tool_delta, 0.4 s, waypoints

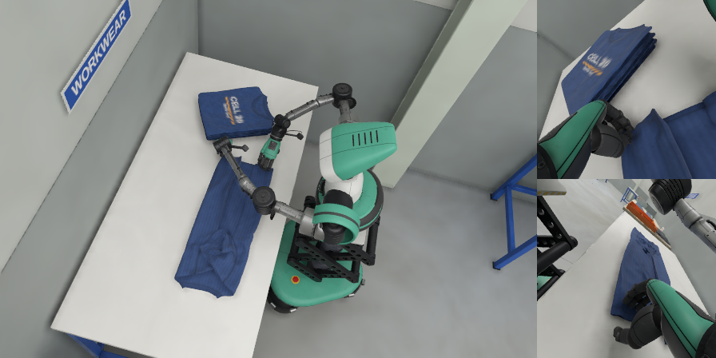R 224 1770 1168, -3 100 -7, -39 -8 -92, 44, tips 15 18 125, 21 76 125, 4 77 125, -12 77 122, -28 79 110. L 18 1787 1209, 0 99 -13, -10 -13 -99, 0, tips 16 -47 121, 21 -58 126, 4 -56 125, -13 -51 122, -28 -53 110. Base. Camera 2623, 10 85 52, 99 -12 0

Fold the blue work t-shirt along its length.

R502501515501500503499t500500500i500500500m500500500r499500500l500500500 L499500504500500500501t503481490i499518492m500507497r500500500l500500500 B500500500
